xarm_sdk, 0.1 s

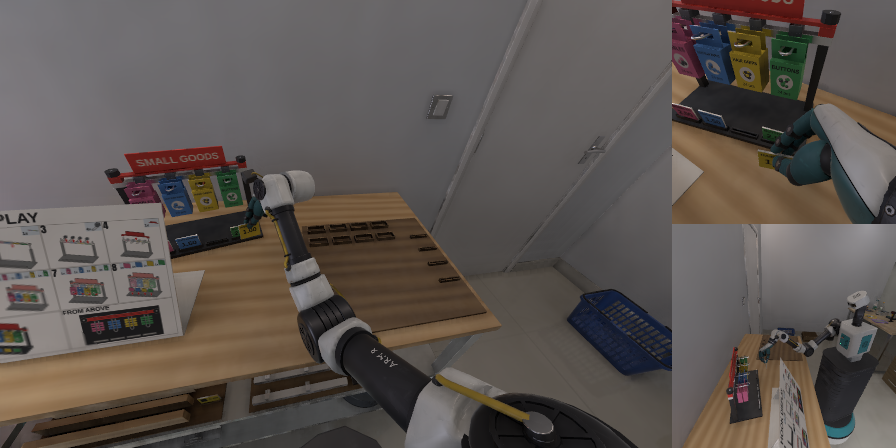R 690 -116 115, 6 54 -84, 99 -12 -1, 0, tips 15 39 124, 24 52 126, 6 53 125, -10 42 56, -22 41 51. Base. Head -31 33. Camera 128 -48 539, 65 -43 -62, -51 -86 6
arm.set_servo_cartesian([690.0, -115.7, 115.0, -179.4, -32.9, 82.5])
arm.set_gripper_position(0)
arm.move_thumb(14.8, 39.4, 123.8)
arm.move_index(23.7, 51.6, 125.6)
arm.move_middle(5.7, 53.5, 124.9)
arm.move_ring(-10.0, 42.3, 56.1)
arm.move_little(-21.7, 41.2, 50.7)
base.move(0.0, 0.0, 0.0)
head.move(-30.8, 32.5)

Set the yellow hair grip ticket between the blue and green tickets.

arm.set_servo_cartesian([718.4, -59.4, 111.0, -181.2, -31.7, 83.5])
arm.move_thumb(16.2, 52.8, 118.6)
arm.move_index(21.4, 44.3, 122.6)
arm.move_middle(5.4, 47.4, 121.9)
arm.move_ring(-10.5, 41.8, 56.7)
arm.move_little(-21.3, 41.3, 50.7)
